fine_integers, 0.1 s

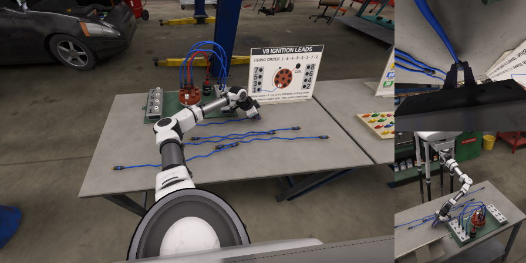R 767 -400 34, 0 -68 -73, 100 -1 2, 15. Base. Head -6 52. Camera 245 -8 613, 61 -6 -79, -11 -99 0
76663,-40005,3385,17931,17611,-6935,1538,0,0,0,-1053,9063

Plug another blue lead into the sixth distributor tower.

77586,-37877,6258,19519,16782,-5578,0,-19,8,2,-1052,9058
